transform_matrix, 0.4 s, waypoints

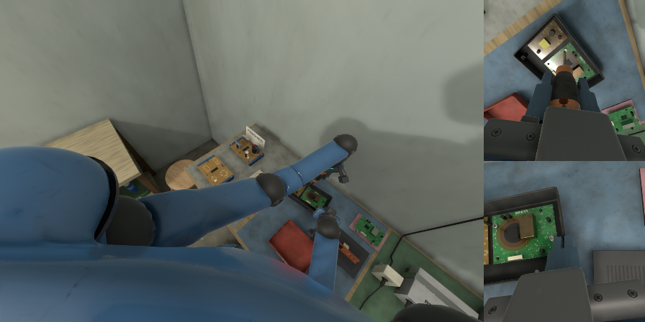R 448 -290 845, 62 -25 -74, -38 -92 -1, 2. L 549 -207 970, 0 0 -100, 29 -96 0, 33. Base. Camera 99 21 1622, 54 17 -83, 30 -95 0
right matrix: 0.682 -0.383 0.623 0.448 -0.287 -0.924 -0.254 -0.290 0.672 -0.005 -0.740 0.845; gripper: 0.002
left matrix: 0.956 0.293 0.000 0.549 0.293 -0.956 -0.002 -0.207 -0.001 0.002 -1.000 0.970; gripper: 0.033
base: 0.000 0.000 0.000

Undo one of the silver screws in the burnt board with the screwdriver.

right matrix: 0.682 -0.384 0.622 0.448 -0.288 -0.923 -0.254 -0.290 0.672 -0.006 -0.741 0.846; gripper: 0.000
left matrix: 0.816 -0.578 -0.002 0.549 -0.578 -0.816 -0.001 -0.206 -0.001 0.002 -1.000 0.970; gripper: 0.023
